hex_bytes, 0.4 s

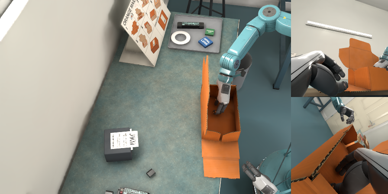R 263 1296 882, -27 96 -1, -8 -3 -100, 31, tips 14 23 124, 21 69 125, 4 68 124. L 355 1278 584, -34 28 90, 69 72 4, 12, tips 16 -34 123, 21 -60 125, 4 -62 125. Base. Camera 2114, -4 80 59, 100 5 0

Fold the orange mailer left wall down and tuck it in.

800800800800800800D728008008008008008008008008006B19666EC9D26C5C7AD837F783F8187FF7D280E800800800800800800
